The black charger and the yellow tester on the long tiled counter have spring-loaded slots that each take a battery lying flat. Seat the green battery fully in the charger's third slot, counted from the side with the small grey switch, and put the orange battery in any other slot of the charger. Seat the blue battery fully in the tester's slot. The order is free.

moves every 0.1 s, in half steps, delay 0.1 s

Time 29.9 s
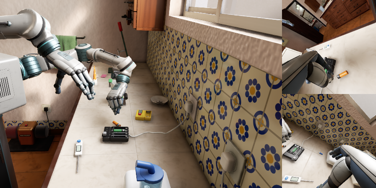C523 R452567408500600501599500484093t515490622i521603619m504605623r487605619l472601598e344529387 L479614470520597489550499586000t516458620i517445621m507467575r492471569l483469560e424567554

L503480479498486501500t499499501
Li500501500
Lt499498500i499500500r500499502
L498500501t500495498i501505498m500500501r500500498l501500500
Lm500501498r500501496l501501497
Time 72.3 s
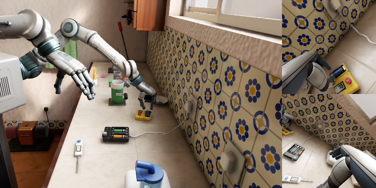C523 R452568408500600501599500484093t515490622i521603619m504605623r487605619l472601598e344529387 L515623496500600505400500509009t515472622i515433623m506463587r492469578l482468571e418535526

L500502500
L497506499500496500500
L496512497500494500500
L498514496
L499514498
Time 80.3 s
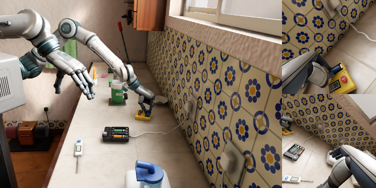C523 R452567408500600501599500484093t515490622i521603619m504605623r487605619l472601598e344529387 L514627496505600503400505508000t516459620i516437622m507468570r492471564l483469557e418534521

L501502502
hold
hold
L500502500
hold
hold
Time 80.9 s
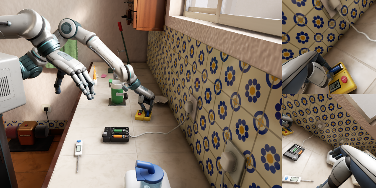C523 R452567408500600501599500484093t515490622i521603619m504605623r487605619l472601598e344529387 L514627496505600503400505508000t516459620i516437622m507468570r492471564l483469557e418534521

L500504500500500496500
L500506500500498491500
L497508499501498488500t503480490
L497508499501500488500
L498510501499500489500
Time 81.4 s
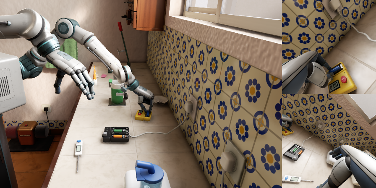C523 R452567408500600500599500484093t515490622i521603619m504605623r487605619l472601598e344529387 L514627496512599503401512508000t515458620i516437622m507468570r492471564l483469557e415531510

L498510501499500489500
L498512501499500489500
L498510501499500489500
L500512500499500489500t503482492i503524492e485528413
L500510500500500487500e486534415
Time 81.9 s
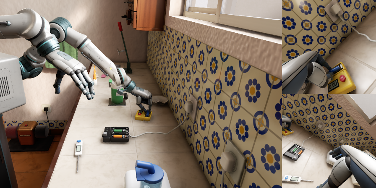C523 R452567408500600500599500484093t515490622i521603619m504605623r487605619l472601598e344529387 L514627496523597502403522507000t515458620i516436622m507468570r492471564l483469557e411534491

L499510498500500491500e492528444
L502510499e496516475
Le502508490
hold
hold
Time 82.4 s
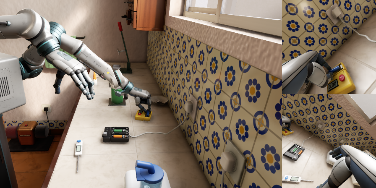C523 R452567408500600500599500484093t515490622i521603619m504605623r487605619l472601598e344529387 L514627496528596502404528507000t515458620i515436622m507468570r492471564l483469557e410536484

L503506501
L503500501
L503498501496502504500
L504494503492508511500
L502494504491510513500
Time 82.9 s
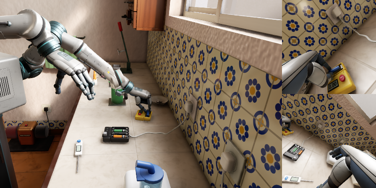C523 R452568408500600501599500484093t515490622i521603619m504605623r487605619l472601598e344529387 L514626496525597500404525508000t515458620i516436622m507468570r492471564l483469557e412533493

L502494504490508512500
L501500502490508512500
L503494501491508509500
L505488502494506505500e509524630
L503492501496502502500e504518565
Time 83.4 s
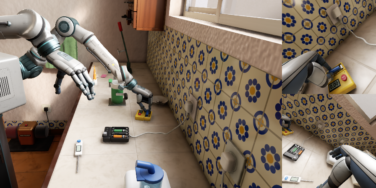C523 R452568408500600501599500484093t515490622i521603619m504605623r487605619l472601598e344529387 L514625496515598490402516514000t515459620i516437622m507468570r492471564l483469557e416533529

hold
hold
L501500497495500507500
L504500498490502516500t504483492i503521493
L504502504488502520500t504485493i503519494
